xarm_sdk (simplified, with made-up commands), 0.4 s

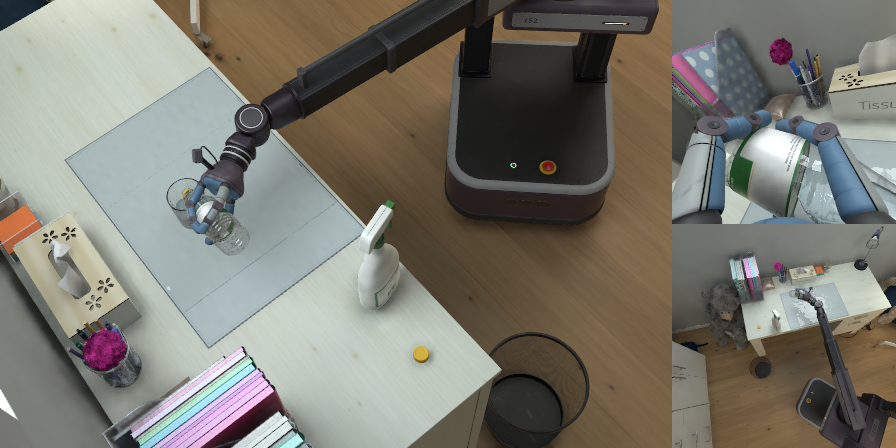R 843 -703 925, 95 -28 -10, -24 -53 -81, 24, tips 0 -24 144, 1 -3 140, -29 16 145. Camera 1561 -230 2296, -48 -13 -87, -12 99 -8
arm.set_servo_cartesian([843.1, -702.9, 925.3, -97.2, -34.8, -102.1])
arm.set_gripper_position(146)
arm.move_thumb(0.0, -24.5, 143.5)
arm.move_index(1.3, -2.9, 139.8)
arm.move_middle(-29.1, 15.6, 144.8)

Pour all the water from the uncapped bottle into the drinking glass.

arm.set_servo_cartesian([840.7, -712.1, 936.6, -94.2, -29.9, -105.8])
arm.set_gripper_position(58)
arm.move_thumb(0.0, -17.1, 141.1)
arm.move_index(-8.4, -4.5, 134.3)
arm.move_middle(-6.7, 3.7, 137.5)
